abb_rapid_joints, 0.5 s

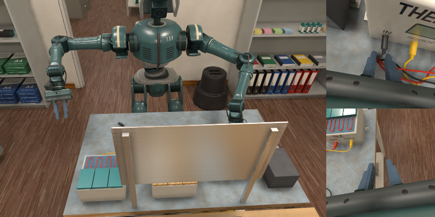R joints 62 91 -62 104 -93 51 5, 495 -472 185, 64 9 -76, 16 -99 1, 26. L joints 81 51 -98 79 -111 48 36, 624 334 36, 50 -2 -86, -3 -100 0, 20. Torso joints 412. Base. Camera 1342 -88 913, -76 7 -64, 9 100 1
T_ROB_R: MoveAbsJ [62.4,90.9,-61.6,103.7,-93.2,50.8,5.1], vmax, fine, tool0;
T_ROB_R: g_MoveTo 26.3;
T_ROB_L: MoveAbsJ [80.6,51.0,-98.1,78.8,-110.9,47.8,35.8], vmax, fine, tool0;
T_ROB_L: g_MoveTo 19.6;
Set_torso [412.5];
Set_base [0.0,0.0,0.0];

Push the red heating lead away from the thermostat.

T_ROB_L: MoveAbsJ [80.5,53.2,-98.2,82.5,-112.5,48.2,37.8], vmax, fine, tool0;
